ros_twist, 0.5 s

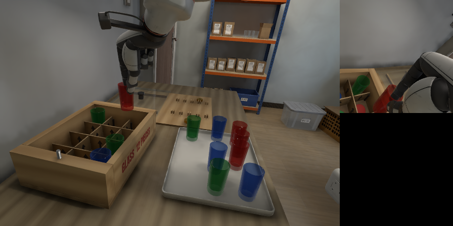R 718 -280 195, 10 -19 -98, 44 -87 21, 0, tips 21 56 176, 23 75 178, 9 64 89, -15 60 80, -31 59 72. Base. Camera 626 284 376, -5 -91 -42, -100 3 6

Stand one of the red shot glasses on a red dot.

twist: {linear: {x: 0.059, y: -0.012, z: -0.025}, angular: {x: -0.02, y: 0.01, z: 0.05}}
gripper: {position: 0.000}
thumb: {thumb_x: 0.000, thumb_y: 0.000, thumb_z: 0.000}
index: {index_x: 0.000, index_y: 0.000, index_z: 0.000}
middle: {middle_x: 0.000, middle_y: 0.000, middle_z: 0.000}
ring: {ring_x: 0.000, ring_y: 0.000, ring_z: 0.000}
little: {little_x: 0.000, little_y: 0.000, little_z: 0.000}
cmd_vel: {linear: {x: 0.000, y: 0.000}, angular: {z: 0.000}}
